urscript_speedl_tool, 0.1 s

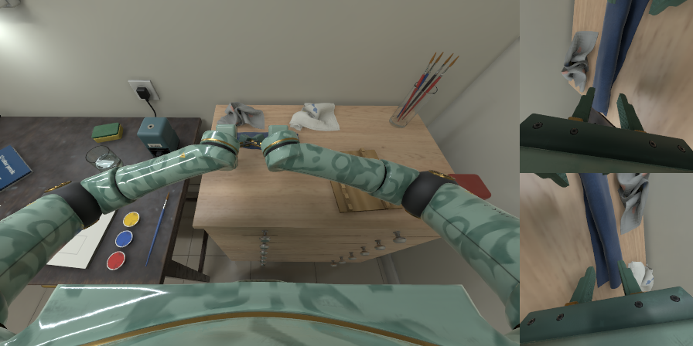R 46 458 389, 0 71 70, 0 -70 71, 39. L -83 457 392, 0 70 71, 0 71 -70, 39. Base. Head 0 58. Camera 1339, 0 85 53, 100 0 0

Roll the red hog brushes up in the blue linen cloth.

speedl(in_tool([0.004, -0.007, -0.027, 0.54, 0.00, 0.00]), a=5) # right
rq_move(165) # right
speedl(in_tool([-0.002, 0.003, -0.029, -0.54, 0.01, 0.00]), a=5) # left
rq_move(165) # left
set_base([0.000, 0.000, 0.00])
set_head([0.00, 0.00])
